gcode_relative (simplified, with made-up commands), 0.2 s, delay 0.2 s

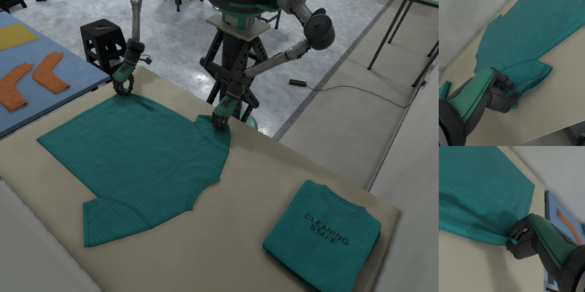R 564 -182 14, 1 -1 -100, 100 7 1, 8, tips 17 40 120, 21 61 123, 4 65 123, -12 65 122, -28 67 109. L 416 282 14, 1 -1 -100, -100 -6 0, 5, tips 17 -42 120, 21 -59 123, 4 -64 123, -12 -64 122, -28 -66 109. Base. Camera 1087 829 852, -51 -41 -75, -66 75 5

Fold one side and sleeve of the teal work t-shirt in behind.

T1 G91 G1 X1.6 Y0.1 Z-0.7 A0.0 B0.0 C0.0 S22.4
T1 M100 (thumb) -0.6 -1.1 1.6
T1 M100 (index) -0.1 -0.1 1.2
T1 M100 (middle) 0.0 -1.6 1.2
T2 G91 G1 X1.7 Y-0.2 Z-0.6 A0.0 B0.0 C0.0 S23.5
T2 M100 (thumb) -0.4 3.1 -0.1
T2 M100 (index) -0.1 -0.3 0.4
T2 M100 (middle) 0.0 -1.0 1.7
T2 M100 (ring) 0.0 1.0 0.0
T2 M100 (little) 0.0 0.6 0.0
